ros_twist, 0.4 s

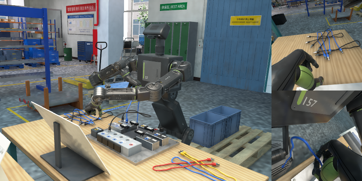R 224 -29 206, 2 2 -100, -51 86 1, 0, tips 17 38 106, 20 48 107, 6 45 63, -10 43 56, -22 42 51. L 500 -74 120, -47 -12 -87, -26 97 0, 15, tips 15 -26 124, 15 -69 126, 6 -43 74, -10 -40 66, -22 -38 59. Base. Camera 1358 1113 612, -69 -69 -23, -71 70 3

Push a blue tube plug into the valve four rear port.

right_twist: {linear: {x: -0.010, y: -0.006, z: 0.022}, angular: {x: -0.07, y: 0.11, z: 0.00}}
right_gripper: {position: 0.000}
right_thumb: {thumb_x: 0.000, thumb_y: 0.000, thumb_z: 0.000}
right_index: {index_x: 0.000, index_y: 0.000, index_z: 0.000}
right_middle: {middle_x: 0.000, middle_y: 0.000, middle_z: 0.000}
right_ring: {ring_x: 0.000, ring_y: 0.000, ring_z: 0.000}
right_little: {little_x: 0.000, little_y: 0.000, little_z: 0.000}
left_twist: {linear: {x: 0.000, y: 0.000, z: 0.000}, angular: {x: 0.00, y: 0.00, z: 0.00}}
left_gripper: {position: 0.015}
left_thumb: {thumb_x: 0.000, thumb_y: 0.000, thumb_z: 0.000}
left_index: {index_x: 0.000, index_y: 0.000, index_z: 0.000}
left_middle: {middle_x: 0.000, middle_y: 0.000, middle_z: 0.000}
left_ring: {ring_x: 0.000, ring_y: 0.000, ring_z: 0.000}
left_little: {little_x: 0.000, little_y: 0.000, little_z: 0.000}
cmd_vel: {linear: {x: 0.000, y: 0.000}, angular: {z: 0.000}}
